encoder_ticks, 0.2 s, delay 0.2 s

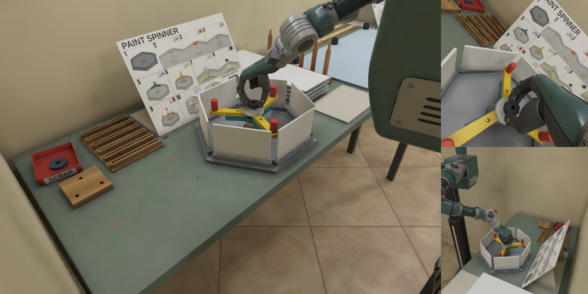R joints 63 81 -98 119 32 -39 64, 445 -295 104, -1 2 -100, 100 6 -1, 27, tips 15 26 124, 24 67 125, 7 69 125, -10 43 56, -22 42 51. Torso joints 860. Base. Camera 70 386 529, 47 -64 -60, -82 -56 -5
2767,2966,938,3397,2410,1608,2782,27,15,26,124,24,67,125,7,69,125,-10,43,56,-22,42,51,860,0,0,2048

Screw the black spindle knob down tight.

2747,2826,980,3420,2366,1130,3321,13,16,50,116,22,55,122,6,57,121,-10,43,56,-22,42,51,860,0,0,2048
